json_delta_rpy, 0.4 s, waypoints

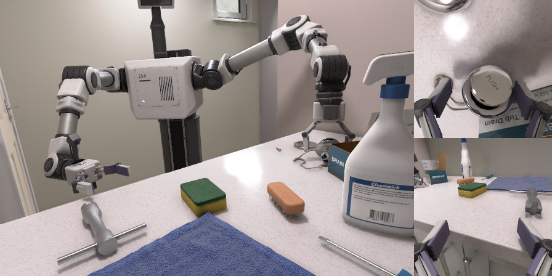R 707 118 25, 31 95 0, 95 -31 0, 96. L 485 637 29, 10 -1 -99, 10 100 0, 89. Camera 1187 478 262, -94 -23 -26, -22 97 -6

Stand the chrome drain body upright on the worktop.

{"right": {"position": {"x": -0.2, "y": -0.1, "z": 0.2}}, "left": {"position": {"x": -0.2, "y": -0.5, "z": -1.0}, "rotation": {"roll": 0.0, "pitch": -0.1, "yaw": 0.0}, "grip": 0.62}}
